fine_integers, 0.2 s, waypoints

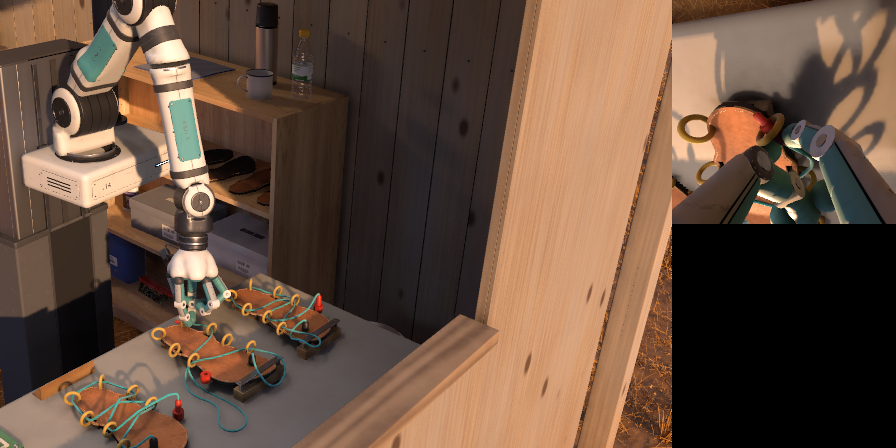R 457 -111 46, 15 -22 -96, 92 38 5, 37, tips 0 25 106, 11 -3 148, 16 22 108, -16 22 108, -10 -3 148. Base. Camera 1419 -1240 975, -44 79 -43, 85 51 7
45715,-11148,4647,16121,23965,-1522,3683,0,2513,10603,1109,-320,14843,1581,2221,10832,-1609,2151,10797,-986,-275,14819,0,0,0

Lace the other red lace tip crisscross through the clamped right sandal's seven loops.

45251,-11149,4625,14894,24374,-1413,3689,0,2504,10609,647,-276,14634,1619,2142,10834,-1598,2147,10781,-443,-209,14575,4,6,0
